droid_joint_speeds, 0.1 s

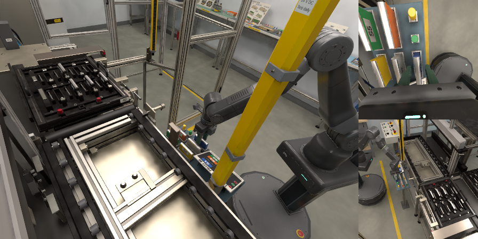R joints 16 55 78 0 48 48, 574 -219 45, 0 0 -100, -91 -42 0, 36. Torso joints 438. Base. Camera 919 284 686, -29 -69 -67, -95 27 13

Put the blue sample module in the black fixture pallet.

[0.00, 0.00, 0.00, 0.00, 0.00, 0.00, 1.00, 0.000, 0.000, 0.000, 0.00]
